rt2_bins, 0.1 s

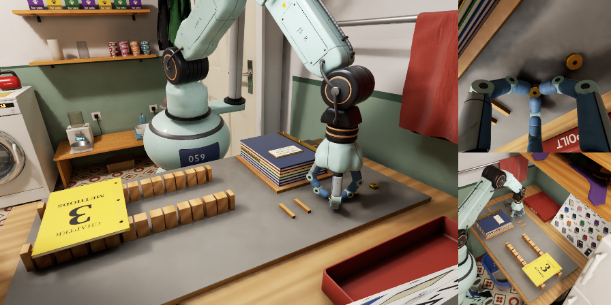R 509 160 15, 0 0 -100, 95 32 0, 14, tips 0 -15 132, 13 9 132, -12 8 132. Base. Camera 884 -243 363, -84 36 -40, 41 91 -4

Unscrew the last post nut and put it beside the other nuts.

0 128 128 127 128 128 128 255 128 128 128 128 128 128 128 128 128 128 128 128
